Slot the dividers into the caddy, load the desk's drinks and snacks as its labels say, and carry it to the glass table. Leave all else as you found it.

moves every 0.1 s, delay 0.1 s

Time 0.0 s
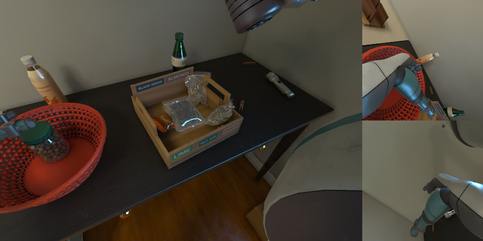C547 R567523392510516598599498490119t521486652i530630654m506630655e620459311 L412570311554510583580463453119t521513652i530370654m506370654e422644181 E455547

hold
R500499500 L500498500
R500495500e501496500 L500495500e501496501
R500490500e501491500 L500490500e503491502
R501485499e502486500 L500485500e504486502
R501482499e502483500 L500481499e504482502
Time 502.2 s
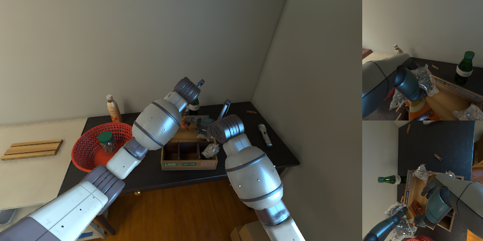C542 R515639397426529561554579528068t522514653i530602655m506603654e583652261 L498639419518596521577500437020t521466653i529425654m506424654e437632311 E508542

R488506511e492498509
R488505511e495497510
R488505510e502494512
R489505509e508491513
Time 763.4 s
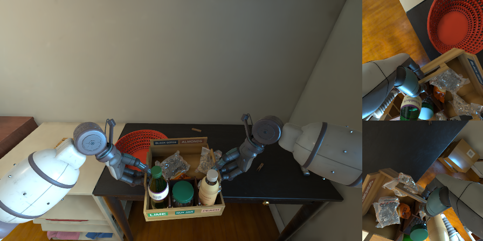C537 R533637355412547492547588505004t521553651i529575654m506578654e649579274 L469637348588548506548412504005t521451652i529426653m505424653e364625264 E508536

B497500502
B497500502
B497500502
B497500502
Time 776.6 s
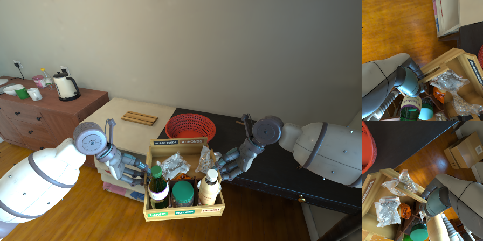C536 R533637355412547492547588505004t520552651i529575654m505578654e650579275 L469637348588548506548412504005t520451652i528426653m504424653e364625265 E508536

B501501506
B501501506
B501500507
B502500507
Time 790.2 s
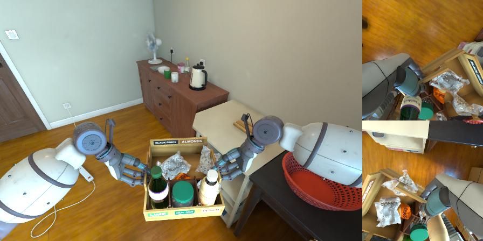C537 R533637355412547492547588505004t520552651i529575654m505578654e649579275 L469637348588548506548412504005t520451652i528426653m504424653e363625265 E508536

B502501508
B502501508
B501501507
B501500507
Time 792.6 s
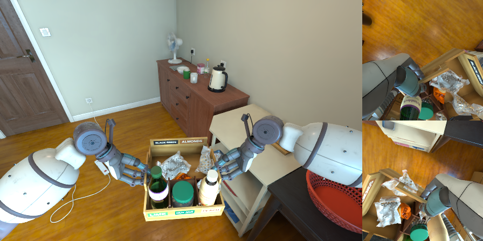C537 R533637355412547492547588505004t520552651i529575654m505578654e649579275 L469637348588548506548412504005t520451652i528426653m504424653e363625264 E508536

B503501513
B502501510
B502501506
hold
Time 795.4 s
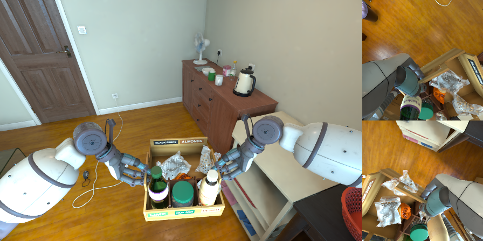C537 R533637355412547492547588505004t520552651i529575654m505578654e649579275 L469637348588548506548412504005t520451652i528426653m504424653e363625265 E508536

B502501510
B502501510
B502500509
B502500509
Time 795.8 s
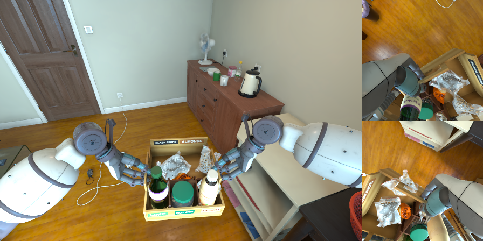C537 R533637355412547492547588505004t520552651i529575654m505578654e650579275 L469637348588548506547412504005t520451652i528426653m504424653e364625265 E508536

B502501509
B502501509
B501501508
B501501508
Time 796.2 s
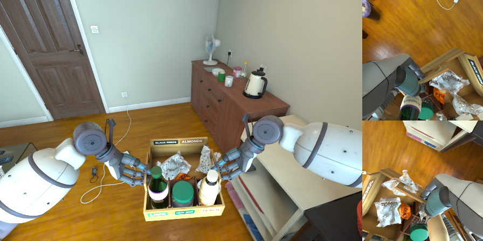C537 R533637355412547492547588505004t520552651i529575654m505578654e650579275 L469637348588548506547412504005t520451652i528426653m504424653e364625265 E508536

B501501507
B502500507
B502500507
B502500506
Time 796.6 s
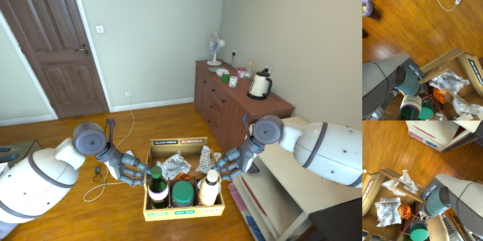C536 R533637355412547492547588505004t520552651i529575654m505578654e650579275 L469637348588548506547412504005t520451652i528426653m504424653e364625265 E508536

B501501505
B501501505
B501500505
B501500504
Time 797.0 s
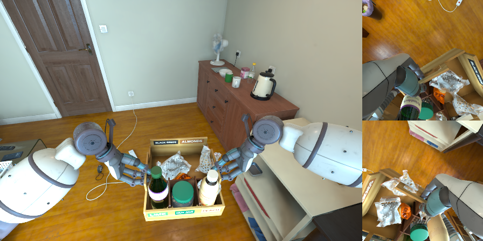C537 R533637355412547492547588505004t520552651i529575654m505578654e650579275 L469637348588548506547412504005t520451652i528426653m504424653e364625265 E508536

B501500503
B500500503
hold
B500500502
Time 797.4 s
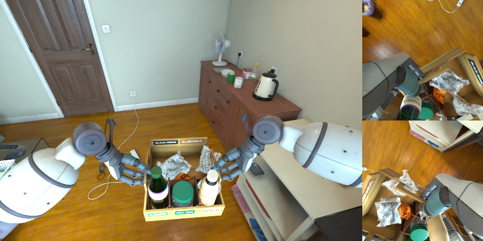C537 R533637355412547492547588505004t520552651i529575654m505578654e650579274 L469637348588548506548412504005t520451652i528426653m504424653e364625265 E508536

hold
hold
hold
B501501501
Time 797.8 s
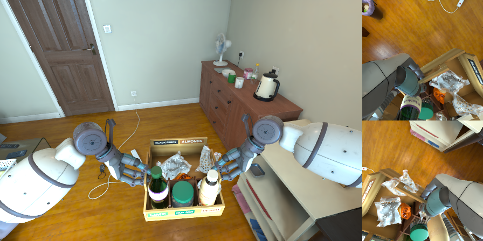C537 R533637355412547492547588505004t520552651i529575654m505578654e650579274 L469637348588548506547412504005t520451652i528426653m504424653e364625265 E508536

B501501502
B501500503
B500500504
B501500504
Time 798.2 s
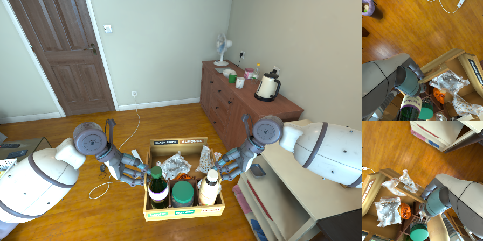C537 R533637355412547492547588505004t520552651i529575654m505578654e650579274 L469637348588548506547412504005t520451652i528426653m504424653e364625265 E508536

B501500505
B501500505
B501501506
B502501507
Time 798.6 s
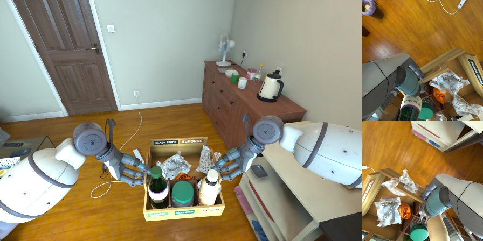C537 R533637355412547492547588505004t520552651i529575654m505578654e649579275 L469637348588548506548412504005t520451652i528426653m504424653e363625265 E508536

Li501521491m501512495 B502501508
B502500508
B501500508
Li500520492 B502501508
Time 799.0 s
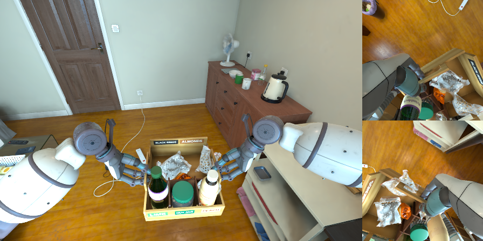C537 R533637355412547492547588505004t520552651i529575654m505578654e650579275 L469637348588548506547412504005t520451652i530426653m504424653e364625264 E508536

B502501508
B502501509
Lt504477491i498519492 B502501509
B502501510
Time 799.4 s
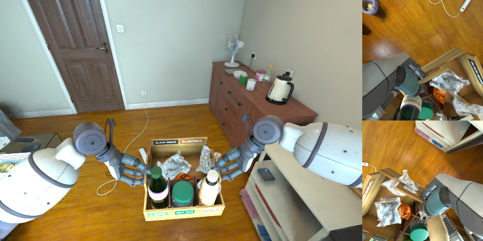C537 R533637355412547492547588505004t520552651i529575654m505578654e650579275 L469637348588548506548412504005t520451652i532426654m504424654e364625265 E508536

B502500509
B502500509
B502501509
B502501510
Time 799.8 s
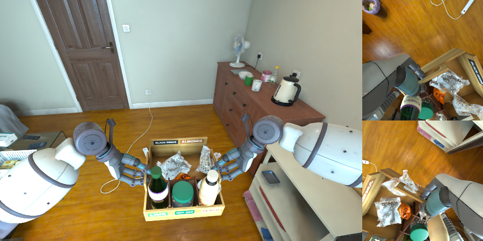C536 R533637355412547492547588505004t520552651i529575654m505578654e649579275 L469637348588548506548412504005t520451652i531426654m504424654e363625265 E508536

B502501509
B502501509
B502501508
B502500508
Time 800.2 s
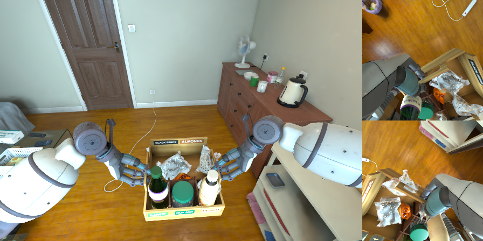C537 R533637355412547492547588505004t520552651i529575654m505578654e650579275 L469637348588548506548412504005t520451652i531426654m504424654e364625265 E508536

B501500508
B501500507
B501501507
B502501506
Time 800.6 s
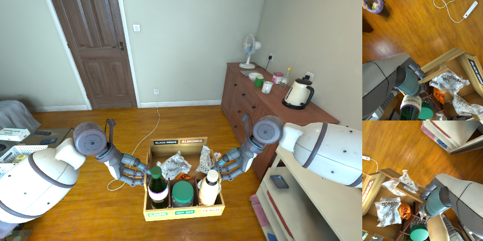C537 R533637355412547492547588505004t520552651i529575654m505578654e649579275 L469637348588548506548412504005t520451652i531426654m504424654e364625265 E508536

B501501506
B501500505
Lt505477490i499520491m502513494 B501500504
B501500503
